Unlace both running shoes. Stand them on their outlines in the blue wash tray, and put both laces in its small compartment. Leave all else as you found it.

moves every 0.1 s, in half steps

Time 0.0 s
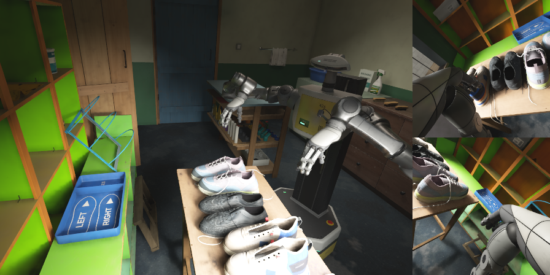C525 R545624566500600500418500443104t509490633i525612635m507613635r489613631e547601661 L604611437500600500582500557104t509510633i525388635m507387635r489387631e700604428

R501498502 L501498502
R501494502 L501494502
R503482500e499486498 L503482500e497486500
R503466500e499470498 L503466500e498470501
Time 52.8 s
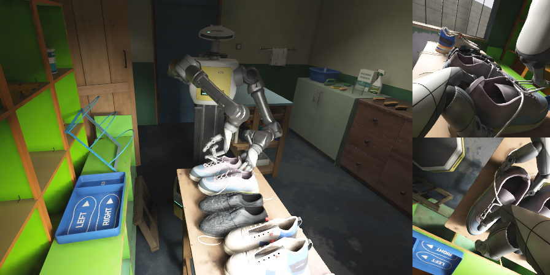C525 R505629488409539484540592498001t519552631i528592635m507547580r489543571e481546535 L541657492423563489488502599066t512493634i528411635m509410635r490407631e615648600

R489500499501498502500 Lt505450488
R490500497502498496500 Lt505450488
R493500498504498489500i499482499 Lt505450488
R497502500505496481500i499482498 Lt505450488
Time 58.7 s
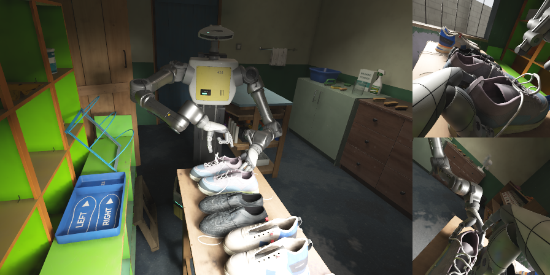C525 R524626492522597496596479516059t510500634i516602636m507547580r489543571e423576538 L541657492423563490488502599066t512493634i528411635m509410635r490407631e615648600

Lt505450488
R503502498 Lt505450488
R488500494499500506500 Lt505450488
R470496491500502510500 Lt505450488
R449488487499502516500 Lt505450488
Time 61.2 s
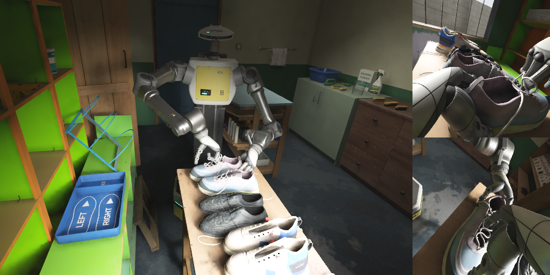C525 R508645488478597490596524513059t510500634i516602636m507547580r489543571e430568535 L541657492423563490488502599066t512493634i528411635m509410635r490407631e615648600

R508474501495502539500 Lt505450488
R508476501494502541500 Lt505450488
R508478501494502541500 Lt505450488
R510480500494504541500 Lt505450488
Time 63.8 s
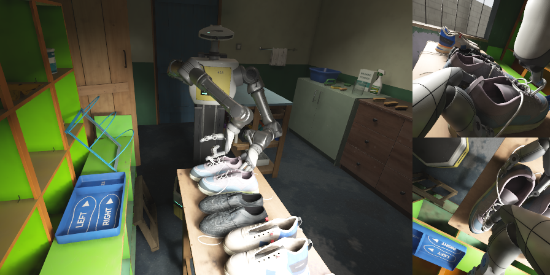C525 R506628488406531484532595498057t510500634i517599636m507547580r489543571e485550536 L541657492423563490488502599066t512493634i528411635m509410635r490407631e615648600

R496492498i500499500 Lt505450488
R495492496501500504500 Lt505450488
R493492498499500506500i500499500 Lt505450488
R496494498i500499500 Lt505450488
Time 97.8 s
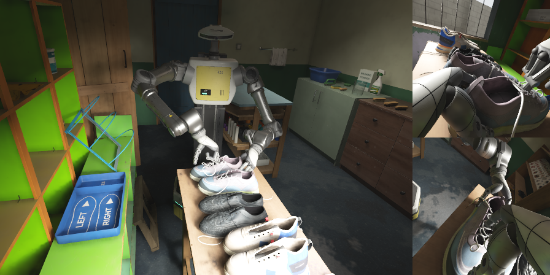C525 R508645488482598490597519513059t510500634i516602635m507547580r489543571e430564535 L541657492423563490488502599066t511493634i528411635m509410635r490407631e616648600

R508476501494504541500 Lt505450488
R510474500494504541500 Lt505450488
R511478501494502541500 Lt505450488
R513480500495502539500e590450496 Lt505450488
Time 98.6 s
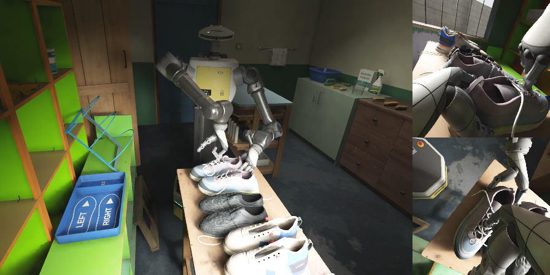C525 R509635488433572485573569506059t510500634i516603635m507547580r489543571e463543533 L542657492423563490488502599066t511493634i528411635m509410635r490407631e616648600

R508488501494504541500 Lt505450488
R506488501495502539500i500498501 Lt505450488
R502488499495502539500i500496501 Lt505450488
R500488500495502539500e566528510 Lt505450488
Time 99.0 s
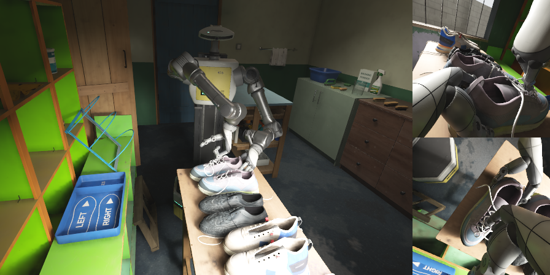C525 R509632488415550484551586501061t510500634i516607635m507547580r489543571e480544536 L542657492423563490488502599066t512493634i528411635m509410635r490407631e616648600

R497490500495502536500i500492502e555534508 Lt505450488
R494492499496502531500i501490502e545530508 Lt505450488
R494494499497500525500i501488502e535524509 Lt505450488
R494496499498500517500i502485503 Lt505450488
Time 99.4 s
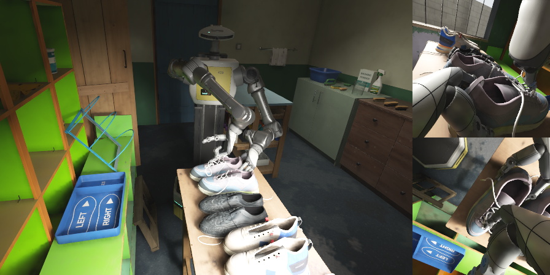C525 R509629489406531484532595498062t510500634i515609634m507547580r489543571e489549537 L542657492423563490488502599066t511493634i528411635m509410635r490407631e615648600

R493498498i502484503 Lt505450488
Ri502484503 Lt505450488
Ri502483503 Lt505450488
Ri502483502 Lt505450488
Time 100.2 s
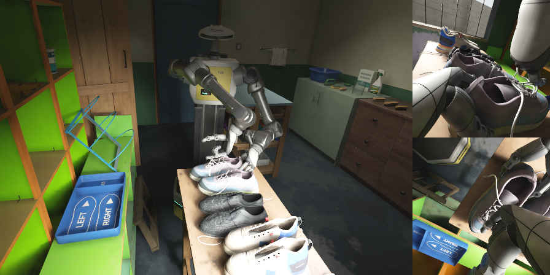C525 R507628488405526484527596497053t510500634i518590636m507547580r489543571e491550538 L542657492423563490488502599066t512493634i528411635m509410635r490407631e615648600

R486498498501500507500i499502500 Lt505450488
R490500497501502507500i498511499 Lt505450488
R492498499i498512499e494512495 Lt505450488
R492498499501500504500e489510496 Lt505450488
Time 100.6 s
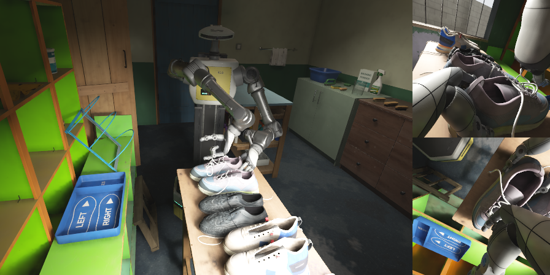C525 R505627488404522485523597497057t510500634i516600636m507547580r489543571e490551537 L542657492423563490488502599066t512493634i528411635m509410635r490407631e615648600

R489498499e489504496 Lt505450488
R490498497500500503500i500501500e490502497 Lt505450488
R490496497 Lt505450488
R490496497500500503500 Lt505450488
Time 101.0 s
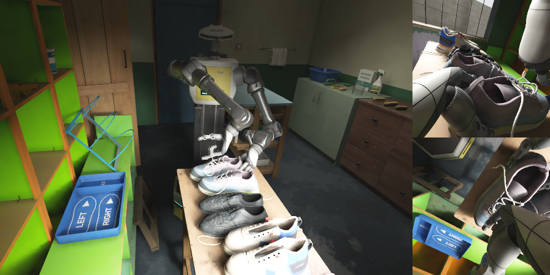C525 R502626488403521484521598496058t510500634i516602636m507547580r489543571e488551537 L542657492423563490488502599066t512493634i528411635m509410635r490407631e615648600

R492496496 Lt505450488
R492496496 Lt505450488
R490496497 Lt505450488
R490496497 Lt505450488
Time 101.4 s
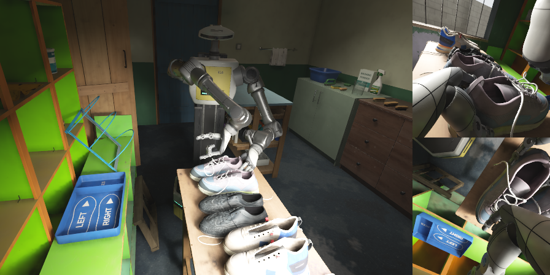C525 R500625488403520484521598497058t510500634i516602636m507547580r489543571e486549536 L542657492423563490488502599066t512493634i528411635m509410635r490407631e615648600

R490498497 Lt505450488
R490498497 Lt505450488
R490496497 Lt505450488
R490496497 Lt505450488
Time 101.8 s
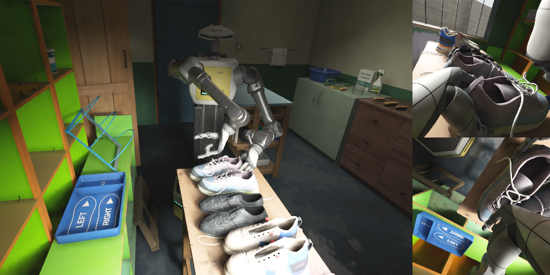C525 R498625487403520484521598496058t510500634i516602636m507547580r489543571e484548536 L542657492423563490488502599066t512493634i528411635m509410635r490407631e615648600

R490496497 Lt505450488
R490496497 Lt505450488
R490496497 Lt505450488
R490498497 Lt505450488
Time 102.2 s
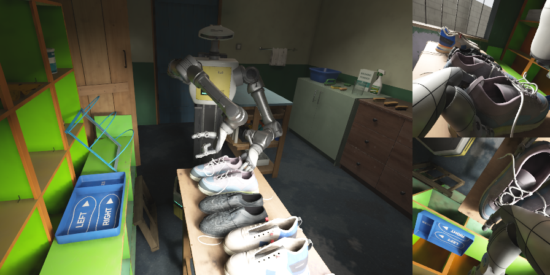C525 R496624487403520484521598496058t510500634i516602636m507547580r489543571e482547536 L542657492423563490488502599066t512493634i528411635m509410635r490407631e615648600

R490496497 Lt505450488
R490496497 Lt505450488
R490496497 Lt505450488
R490496497 Lt505450488
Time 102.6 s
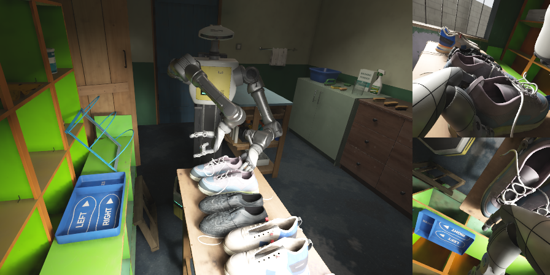C525 R493623487403520484521598496058t510500634i516602636m507547580r489543571e480545535 L542657492423563490488502599066t512493634i528411635m509410635r490407631e615648600

R492496496 Lt505450488
R492496496502500499500 Lt505450488
R490496497 Lt505450488
R490496497 Lt505450488
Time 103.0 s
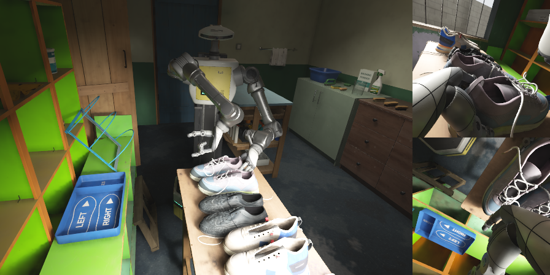C525 R491622486403521484521598497058t510500634i516602636m507547580r489543571e478544535 L542657492423563490488502599066t512493634i528411635m509410635r490407631e615648600

R490496497 Lt505450488
R493496498499500498500 Lt505450488
R493494498 Lt505450488
R490494497 Lt505450488
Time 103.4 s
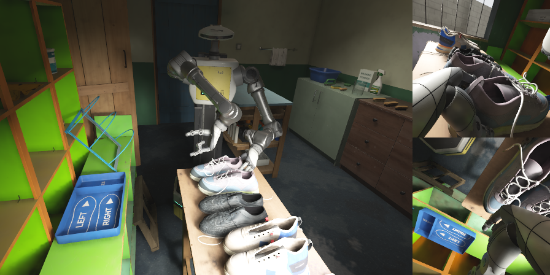C525 R489621486404521484522597496058t510500634i516602636m507547580r489543571e476542535 L542657492423563490488502599066t512493634i528411635m509410635r490407631e616648600

R490496497 Lt505450488
R490496497 Lt505450488
Lt505450488
Lt505450488
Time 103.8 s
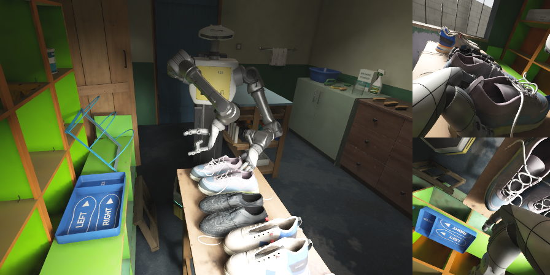C525 R487620486404521484522597496058t510500634i516602636m507547580r489543571e474541535 L542657492423563490488502599066t512493634i528411635m509410635r490407631e616648600

Lt505450488
Lt505450488
R502500499502500499500 Lt505450488
R502500499501500494500 Lt505450488
R502500499501500489500 Lt505450488
R503500498504498479500 Lt505450488
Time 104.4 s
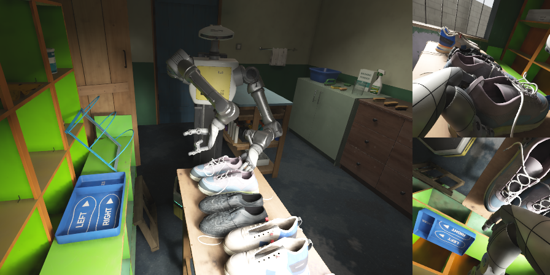C525 R487620486405525484526596497058t510500634i516602636m507547580r489543571e472540535 L542657492423563490488502599066t512493634i528411635m509410635r490407631e615648600

R503500498506498472500 Lt505450488
R502498499507496467500 Lt505450488
R502498499506496462500 Lt505450488
R500498497506496462500 Lt505450488
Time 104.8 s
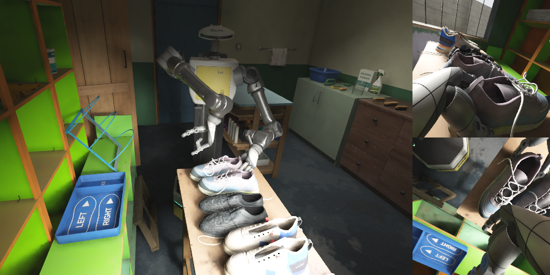C525 R488620486413547483547588502058t510500634i516602636m507547580r489543571e460537534 L542657492423563490488502599066t512493634i528411635m509410635r490407631e616648600

R500500497506498462500 Lt505450488
R500502497508498461500 Lt505450488
R502504499506498459500 Lt505450488
R502508499505498461500 Lt505450488
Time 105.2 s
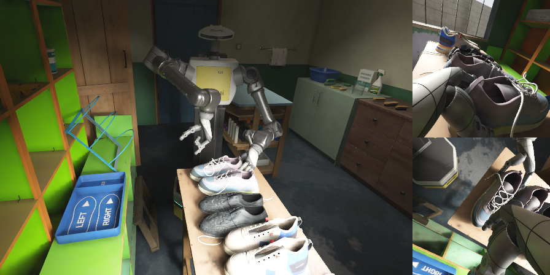C525 R488621485430570484570571507058t510500634i516602636m507547580r489543571e444538535 L542657492423563490488502599066t511493634i528411635m509410635r490407631e616648600

R503510498505500461500 Lt505450488
R503510498505502461500 Lt505450488
R503508500505504461500 Lt505450488
R503508500505504461500 Lt505450488
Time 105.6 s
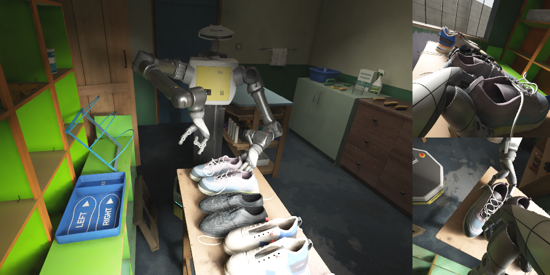C525 R490624486452587487587549508058t510500634i516602636m507547580r489543571e430544537 L542657492423563490488502599066t512493634i528411635m509410635r490407631e616648600

R504510499505504461500 Lt505450488
R506514501505504461500 Lt505450488
R506518501505506461500 Lt505450488
R508528504504508459500 Lt505450488
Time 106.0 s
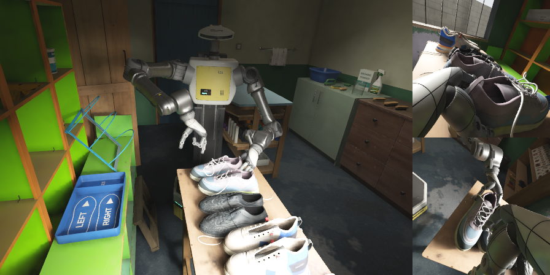C525 R491626486478597491597523506058t510500634i516602636m507547580r489543571e417554540 L542657492423563490488502599066t512493634i528411635m509410635r490407631e616648600

R509540505502508460500 Lt505450488
R511550507502508463500 Lt505450488
R512554509500508464500 Lt505450488
R512552509500506474500 Lt505450488
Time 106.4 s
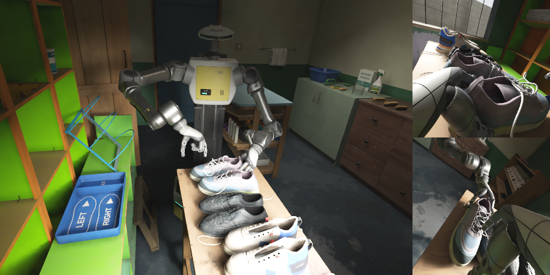C525 R494635488504600493600496501058t510500634i516602636m507547580r489543571e408569545 L542657492423563490488502599066t511493634i528411635m509410635r490407631e616648600

R512546506501504484500 Lt505450488
R518536504 Lt505450488
R521528501 Lt505450488
R525520503 Lt505450488
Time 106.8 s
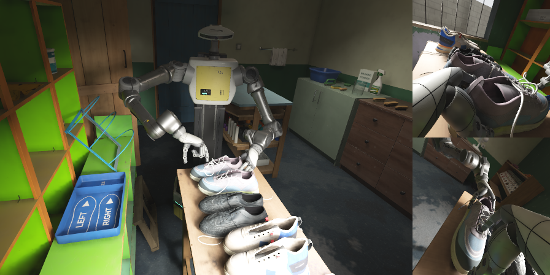C525 R497643489511599493599489499058t510500634i516602636m507547580r489543571e407577546 L542657492423563490488502599066t512493634i528411635m509410635r490407631e616648600

R528514503 Lt505450488
R521516501 Lt505450488
R513522500 Lt505450488
R506524501 Lt505450488
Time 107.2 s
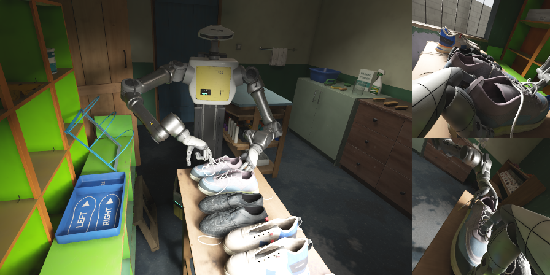C525 R500646489511599493599489499058t510500634i516602636m507547580r489543571e410579545 L542657492423563490488502599066t512493634i528411635m509410635r490407631e616648600

R502520499500500503500 Lt505450488
R503510498500500510500 Lt505450488
R506500498500500520500 Lt505450488
R510488500501500530500 Lt505450488
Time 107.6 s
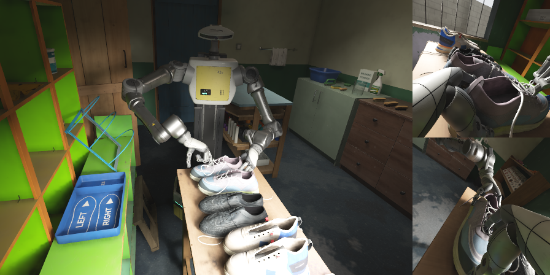C525 R500649489504600493600496499059t510500634i516603635m507547580r489543571e412577543 L542657492423564490488502599066t512493634i528411635m509410635r490407631e616648600

R510480500501502537500 Lt505450488
R509476498501502540500 Lt505450488
R508478497501500540500 Lt505450488
R509482498502500542500i500498500 Lt505450488
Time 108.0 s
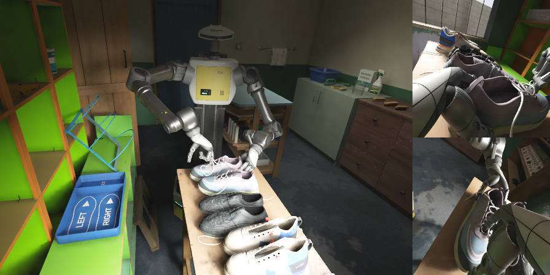C525 R500644489478597493598522498059t510500634i516603635m507547580r489543571e423561537 L542657492423563490488502599066t512493634i528411635m509410635r490407631e616648600

R508484497502500542500i501498500 Lt505450488
R510482497499500541500i501497500 Lt505450488
R513482500499500541500i501497500 Lt505450488
R517482499499500541500 Lt505450488
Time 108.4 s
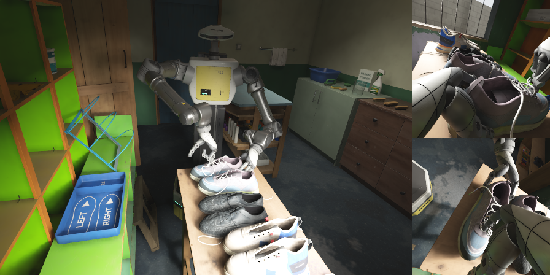C525 R500640489451587494587549498058t510500634i516601635m507547580r489543571e440551533 L542657492423563490488502599066t512493634i528411635m509410635r490407631e616648600

R520482500501500540500 Lt505450488
R523482500501500540500i500501500 Lt505450488
R521482501499498541500 Lt505450488
R520482500498496540500 Lt505450488
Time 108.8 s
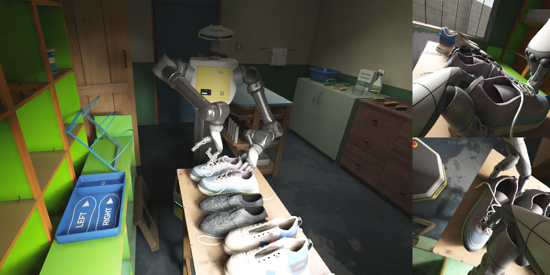C525 R503636489428570493570572498058t510500634i517601635m507547580r489543571e459546532 L542657492423563490488502599066t511493634i528411635m509410635r490407631e616648600

R516482498498496540500 Lt505450488
R509486498498498540500 Lt505450488
R502492496498502540500 Lt505450488
R496498495500506538500 Lt505450488
